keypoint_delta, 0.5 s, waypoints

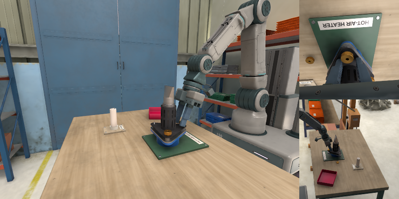R 114 188 500, -31 94 -13, 39 0 -92, 29. Camera 270, 0 20 98, 100 0 0

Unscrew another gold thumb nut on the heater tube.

R531499508498499501496499500
